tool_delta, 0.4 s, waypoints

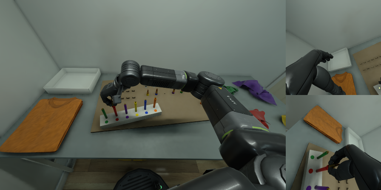R -144 407 326, 1 100 8, -98 -1 19, 6, tips 15 37 124, 24 57 125, 6 59 125, -10 43 56, -22 42 51. L -296 1 357, 0 100 0, 29 0 -96, 96, tips 15 12 123, 21 -106 124, 4 -106 125, -13 -107 122, -28 -104 102. Base. Head -17 44. Camera 1373, 1 72 69, 100 -1 0

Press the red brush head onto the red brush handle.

R501498511500500500494t501510497i499496499m500495498r500500500l501500500 L500500500500500500500 B500500500
